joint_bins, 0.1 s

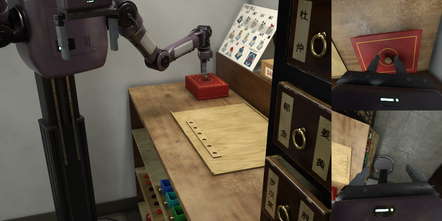R joints 148 9 -137 77 -77 62 140, 522 -125 1341, 0 0 -100, 0 -100 0, 110. L joints -10 36 102 66 11 -102 124, -46 769 975, -1 1 -100, -82 58 1, 44. Torso joints 851. Base. Camera 1257 -474 1521, -73 56 -39, 61 79 -4

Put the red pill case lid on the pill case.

128 128 128 128 128 128 128 255 130 114 131 149 119 122 133 101 128 128 128 128
